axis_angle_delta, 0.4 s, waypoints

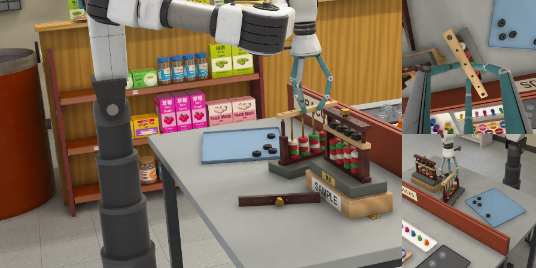R 535 -130 1027, 1 0 -100, 64 77 1, 37, tips 0 -29 200, 14 8 200, -27 14 200. Base. Camera -75 -1769 1468, 18 95 -28, 98 -20 -8

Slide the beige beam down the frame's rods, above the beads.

position: 0.1 0.0 -0.8; gripper: 2.2; thumb: 0.0 0.2 0.0; index: -0.5 -0.4 -0.2; middle: 0.2 0.1 0.0
base: 0.0 0.0 0.0
